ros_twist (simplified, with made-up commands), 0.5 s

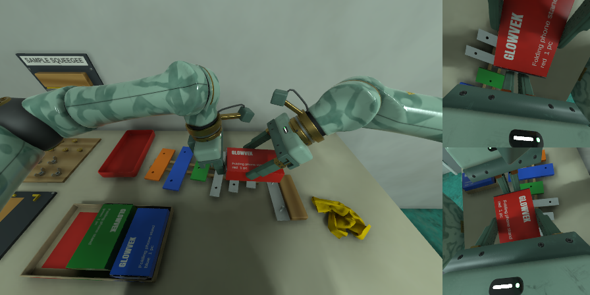R 443 -68 963, 2 69 -73, 100 -3 0, 75. L 445 4 930, 0 -22 -97, -100 0 0, 10. Base. Camera 210 0 1238, 71 1 -71, 1 -100 0

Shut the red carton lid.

right_twist: {linear: {x: 0.000, y: 0.000, z: 0.000}, angular: {x: 0.00, y: 0.00, z: 0.00}}
right_gripper: {position: 0.067}
left_twist: {linear: {x: 0.006, y: 0.012, z: 0.055}, angular: {x: -0.76, y: 0.01, z: -0.01}}
left_gripper: {position: 0.010}
cmd_vel: {linear: {x: 0.000, y: 0.000}, angular: {z: 0.000}}
